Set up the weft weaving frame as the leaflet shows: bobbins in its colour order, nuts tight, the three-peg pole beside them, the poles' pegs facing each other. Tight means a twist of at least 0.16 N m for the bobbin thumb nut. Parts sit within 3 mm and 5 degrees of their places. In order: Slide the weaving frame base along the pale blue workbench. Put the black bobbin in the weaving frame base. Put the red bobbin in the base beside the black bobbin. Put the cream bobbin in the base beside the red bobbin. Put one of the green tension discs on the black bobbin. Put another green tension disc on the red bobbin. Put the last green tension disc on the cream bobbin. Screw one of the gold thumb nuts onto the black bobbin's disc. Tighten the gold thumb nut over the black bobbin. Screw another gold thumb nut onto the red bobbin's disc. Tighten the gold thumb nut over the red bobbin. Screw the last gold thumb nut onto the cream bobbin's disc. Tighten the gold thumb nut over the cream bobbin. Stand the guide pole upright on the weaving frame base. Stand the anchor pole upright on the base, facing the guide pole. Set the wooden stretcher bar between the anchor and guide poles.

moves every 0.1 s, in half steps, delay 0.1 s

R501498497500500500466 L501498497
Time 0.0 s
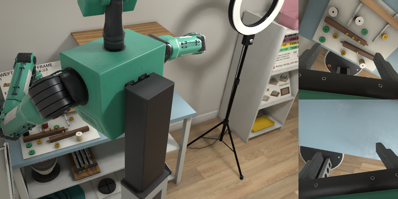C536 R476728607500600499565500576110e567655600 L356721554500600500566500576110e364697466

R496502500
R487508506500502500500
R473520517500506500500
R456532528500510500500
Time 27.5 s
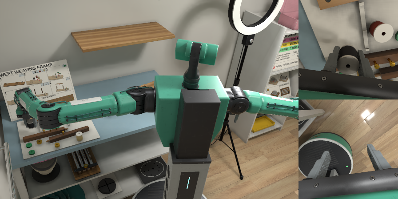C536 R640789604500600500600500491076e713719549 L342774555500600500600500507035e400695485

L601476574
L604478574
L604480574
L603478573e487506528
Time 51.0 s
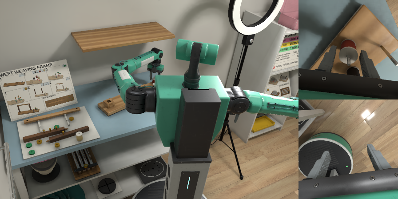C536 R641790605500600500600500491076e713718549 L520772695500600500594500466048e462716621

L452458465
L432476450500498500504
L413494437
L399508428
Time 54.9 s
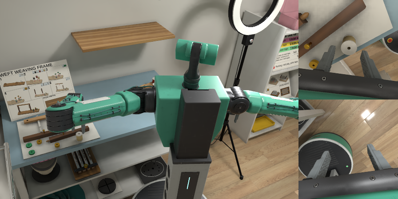C536 R640789604500600500600500491076e713719549 L411771545500600500596500473052e419677461

hold
hold
L499508498
L501518497
L501536497
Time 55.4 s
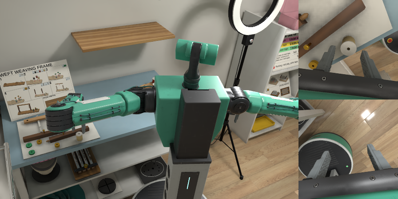C536 R640789604500600500600500491076e713719549 L411772545500600500596500473052e419677461

L499550498
L500554500e478518519
L502546499
L502530499
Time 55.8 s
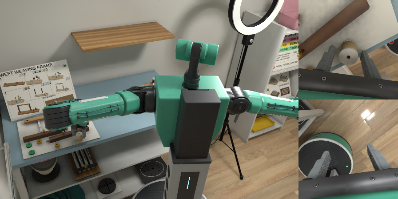C536 R640789604500600500600500491076e713719549 L411780545500600500596500473052e415679465

L499516498
hold
hold
L502498499500500500460
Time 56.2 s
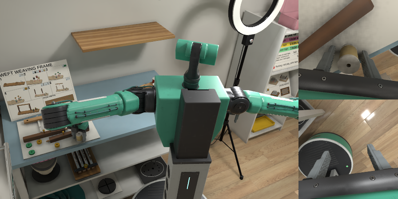C536 R640789604500600500600500491076e713719549 L411786545500600500596500473052e413680467

L502498499500500500460
L502498499500500500460
L499498498500500500490
L499500498500500500490
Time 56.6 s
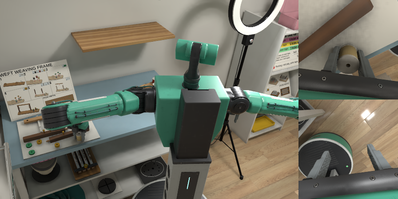C536 R640789604500600500600500491076e713719549 L412786545500600500596500473035e413680467

L499500498500500500490
hold
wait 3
L502492499
L503484501
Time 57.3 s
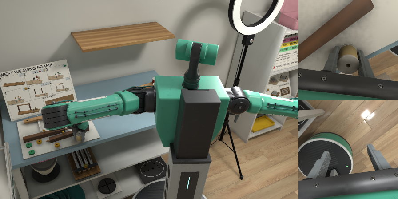C536 R640789604500600500600500491076e713719549 L411786545500600500596500473035e413680467

L507474510
L516468524
L529464548e480516523
L540466570e463524542
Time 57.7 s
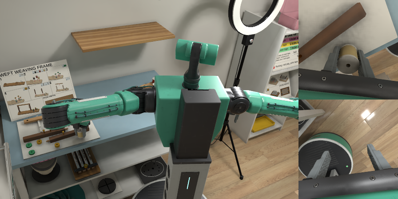C536 R640789604500600500600500491076e713719549 L414780548500600500596500474035e413679467

L551472589e446534568
L559478600502500499500e438538594
L561480606e438546607
L562480608
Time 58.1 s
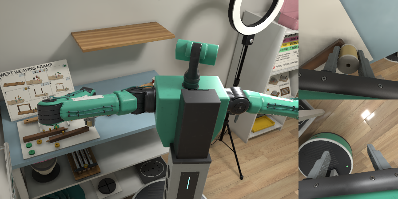C536 R640789604500600500600500491076e713719549 L423775565500600500596500473035e403686481

L564480607
L563480605
L565480604
L568480601
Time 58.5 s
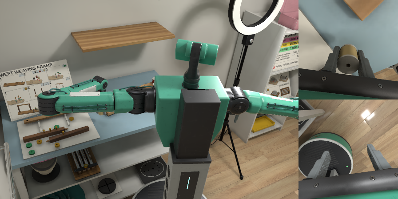C536 R640789605500600500600500491076e713719549 L438771590500600500596500474035e392696508

L571480599
L577480596
L580482593e520524644
L583482591e529514641
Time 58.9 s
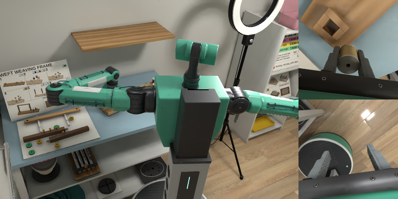C536 R640789605500600500600500491076e713718549 L454767611499600500596500474035e391704539

L583482591
L583482591499500498500
L583482591
L582482589502500499500
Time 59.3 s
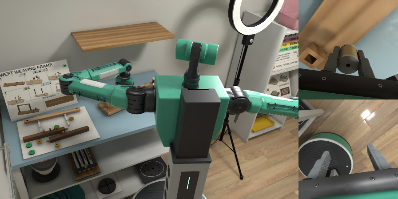C536 R640790605500600500600500491076e713718549 L470764629500600499596500474035e400707567

L582484589
L582486589e572498601
L585488590
L586490588
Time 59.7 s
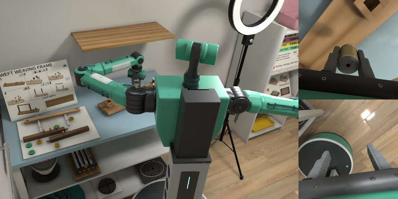C536 R640790605500600500600500491076e713718549 L490761650500600499596500474035e414708591

L586494588
L586496588
L585496586
L585496586502500499500e606492565
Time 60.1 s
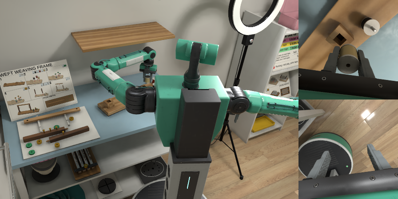C536 R640790605500600500600500491076e713718549 L509760669500600499596500474035e434708609

L585498586e612492558
L582496585e618490552
L573498574
L558498561
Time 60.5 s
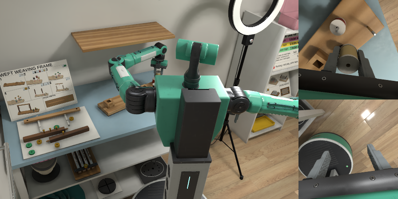C536 R641790605500600500600500491076e713718548 L525760685500600499596500474035e458707621

L538498542
L521498525
L506498513
hold
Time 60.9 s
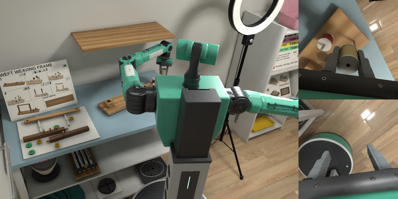C536 R641790605500600500600500491076e713718549 L535759695500600500596500474035e473706625

hold
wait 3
L496496497
hold
hold
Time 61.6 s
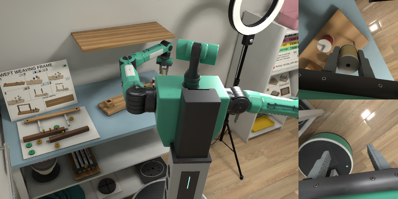C536 R641790605500600500600500491076e713718549 L535759696500600500596500474035e473706625

hold
L503500492
L509502487
L516506483
L520510482
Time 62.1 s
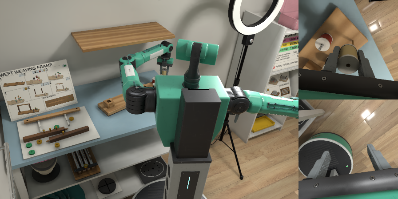C536 R641790605500600500600500491076e713718549 L537760694500600500596500474035e473706625

L513516485
L505520491
L498520496
L498518496
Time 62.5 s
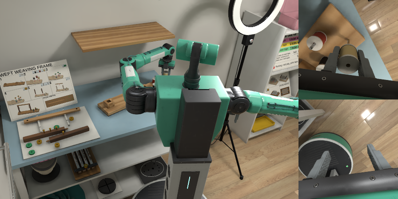C536 R641790605500600500600500491076e713718549 L539763692500600500596500474035e474708625

L499518498
L499518498
L499514498
L498508496
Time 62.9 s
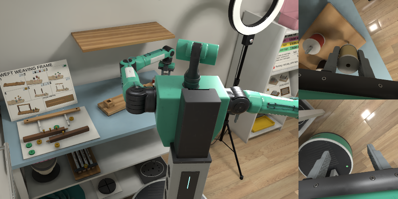C536 R641790605500600500600500491076e713718549 L539767692500600500596500474035e474711625

hold
hold
L497498499
hold
hold
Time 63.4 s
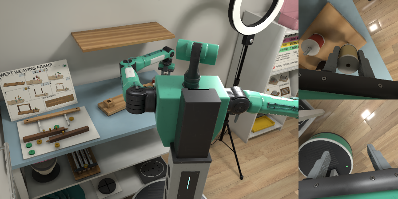C536 R641790605500600500600500491076e713718549 L539769692500600500596500474035e474711625

L498504496
L498514496
L499530498e509510500
L497540499
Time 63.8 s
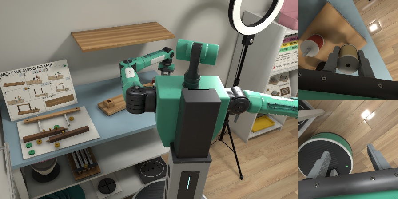C536 R641790605500600500600500491076e713718549 L539770692500600500596500474035e474712625

L497540499
L496534497
L496522497
L497510499500500500513
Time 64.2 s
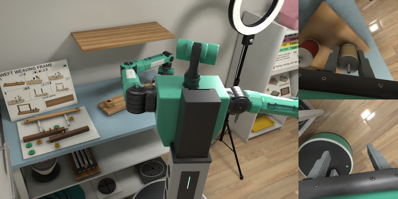C536 R641790605500600500600500491076e713718548 L539779692500600500596500474035e475716624

hold
hold
L498498496
hold
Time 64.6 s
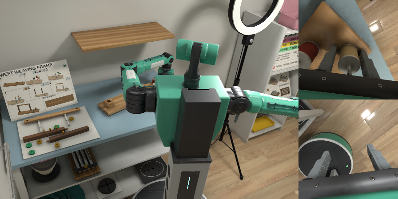C536 R640790605500600500600500491076e713718549 L539780692500600500596500474048e475717624

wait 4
L501498497
hold
hold
hold
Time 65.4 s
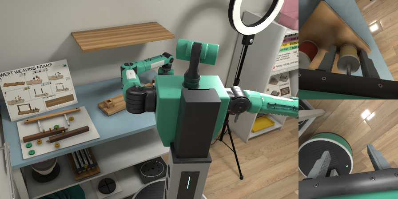C536 R641790605500600500600500491076e713718549 L539780692500600500596500474048e475717624

L498490496
L498480496
L499466498
L498454496
L492440493
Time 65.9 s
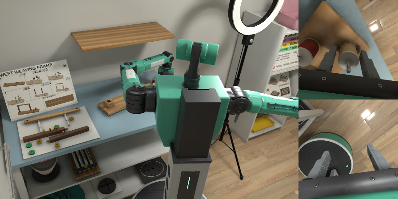C536 R641790605500600500600500491076e713718549 L539778692500600500596500474048e475715624

L482438486e478470500
L465446472500498500500e452470492
L444458458500496500500
L421474442499494498500
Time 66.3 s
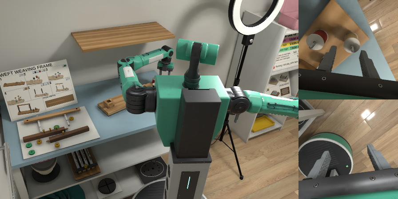C536 R641790605500600500600500491076e713718549 L536765689499600500597501474048e469709624

L407484431499494498500
L399490424500494500500
L398492420498494501500e390496442
L398494420498494501500
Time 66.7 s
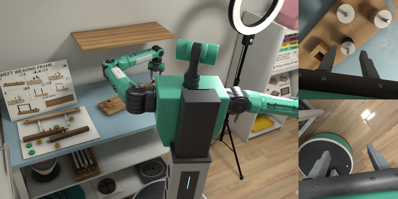C536 R640790605500600500600500491076e713718549 L518761676500600501598500478048e446709616

L398494420498494501500
L398494420497494499500
L398494420499494498500
L398498420500494500500
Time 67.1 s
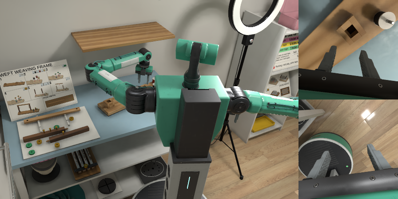C536 R641790605500600500600500491076e713718548 L497760660500600500598500482048e424708601

L396500421498494501500e421488405
L396500421498494501500
L398502420498494501500
L398504420498492501500
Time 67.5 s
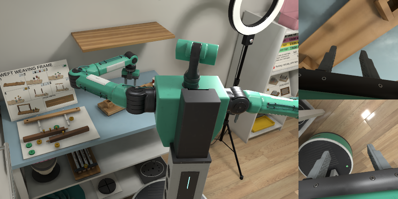C536 R640790605500600500600500491076e713718549 L475759644500600501599500487048e406706580

L399504422
L399506422500494500500
L399504422500494500500
L399504422500492500500
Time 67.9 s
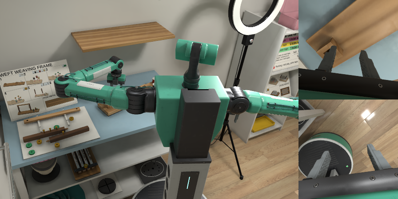C536 R640789605500600500600500491076e713718549 L453761628500600500600500491048e395705555

L400504421498494501500
L400506421498494501500
L400508421500494500500
L401510423500494500500
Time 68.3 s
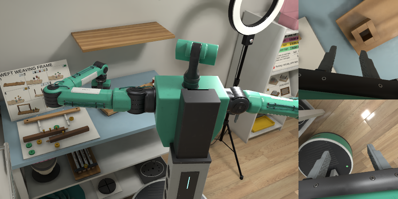C536 R640789604500600500600500491076e713718549 L432762612500600500600500496048e391700528

L401512423500494500500
L401514423500494500500e517484406
L401514423499494503500
L401514423501494502500
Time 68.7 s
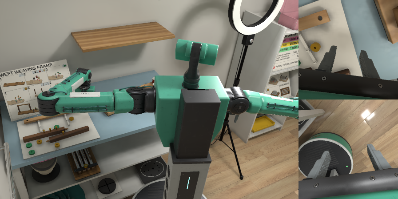C536 R640789604500600500600500491076e713718549 L410765596501600500600499500048e393695505

L400516421500494500500
L401514423500494500500
L405514426499494503500
L417512433499494503500e518492463
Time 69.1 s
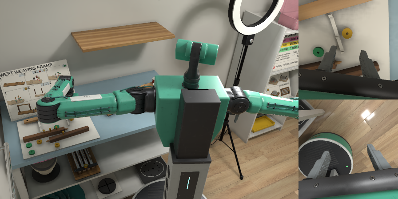C536 R640789604500600500600500491076e713718549 L392768582501600500600499504048e398691490

L431508444e513502472
L453504462500496500500
L471502476
L488502488
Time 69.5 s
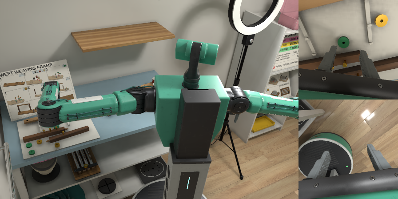C536 R640789604500600500600500491076e713718549 L374771569500600500600500508048e401690483

hold
hold
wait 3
L503498501
hold
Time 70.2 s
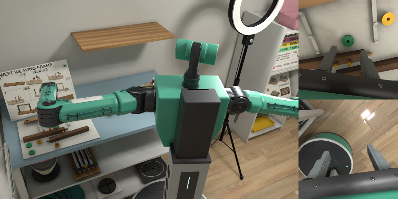C536 R640789605500600500600500491076e713718549 L372771567500600500600500508048e401690483

hold
hold
L500506500
L500518500
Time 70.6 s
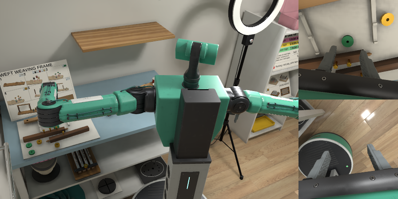C536 R640789605500600500600500491076e713718549 L373771568500600500600500508048e401690483

L499536498
L499552498
L499554498
L500548500
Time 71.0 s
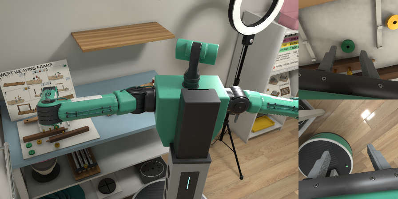C536 R640789604500600500600500491076e713718549 L372780568500600500600500508048e400691485

L499530498
L501514497
L502504499
hold
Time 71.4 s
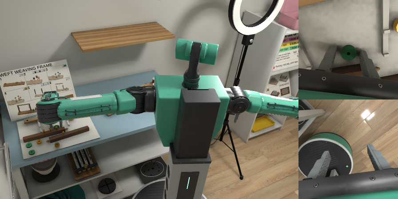C536 R640789605500600500600500491076e713718549 L372786568500600500600500508048e399691488

hold
L501498497500500500460
L501498497500500500460
L501498497500500500460
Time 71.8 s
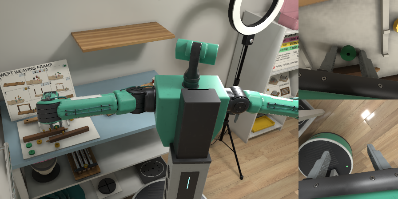C536 R640789604500600500600500491076e713718549 L372786568500600500600500508033e399691488

L502498499501500502490
L502498499501500502490
L502498499500500500490
hold
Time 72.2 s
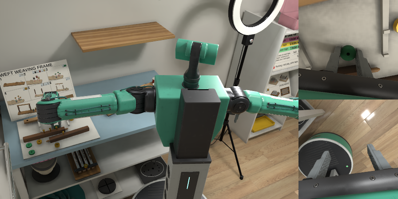C536 R640789604500600500600500491076e713718549 L372786568500600500600500508030e399691488

hold
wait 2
L501490497
L502482499
L512472507e503506492
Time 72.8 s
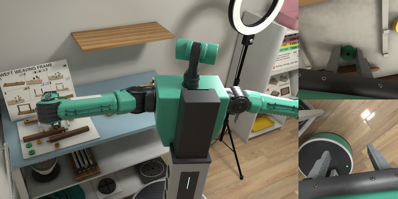C536 R640789605500600500600500491076e713718549 L372785568500600500600500508030e399691488

L526466518
L545464534
L564466547
L583470562
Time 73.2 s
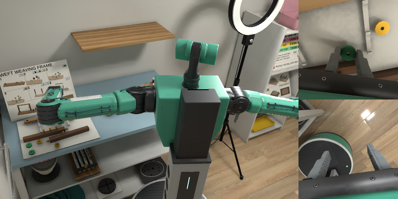C536 R640789604500600500600500491076e713718549 L379779573500600500600500509030e399691487

L593476571
L597480573e479520554
L598480575
L598478575
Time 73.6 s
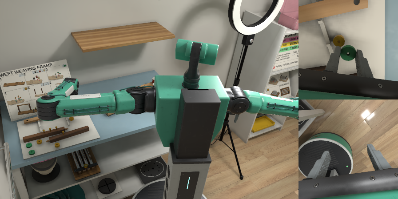C536 R640790605500600500600500491076e713719549 L399774588499600500600501509030e395693497

L600478574
L599480573
L597478573
L598478575
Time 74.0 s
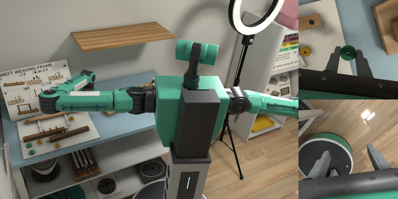C536 R640789605500600500600500491076e713719549 L419770604499600500600501509030e392698514

L600478574
L600478574e505518617
L598478575e513510620
L598478575
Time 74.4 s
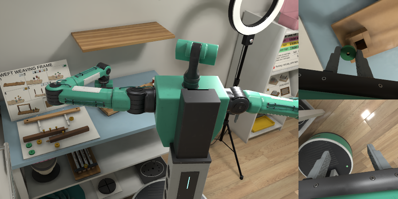C536 R640789605500600500600500491076e713718549 L438766618499600500600501509030e391703538

L597478573
L597478573
L597482573501500497500
L599486573e554500614
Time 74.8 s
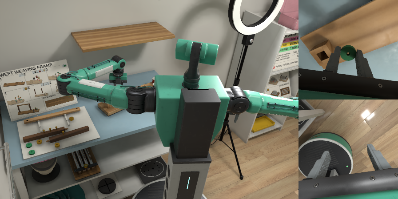C536 R640790605500600500600500491076e713718549 L461761636499600500600501508030e398705563

L600488574
L598490575
L598494575
L598496575
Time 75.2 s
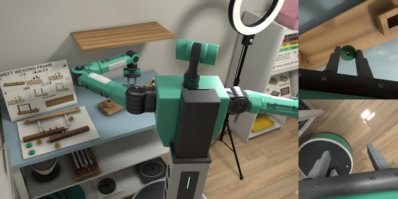C536 R640790605500600500600500491076e713718549 L482759652500600500600500509030e411705587

L597498573
L597498573e592496582
L593498571
L584496564
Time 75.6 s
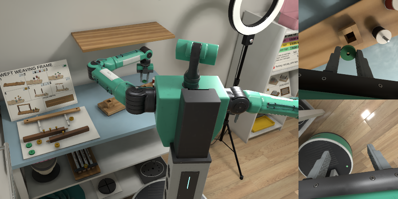C536 R640790605500600500600500491076e713718549 L503759668500600500600500509030e429706606

L567498552
L544498537
L526498521
L509498509
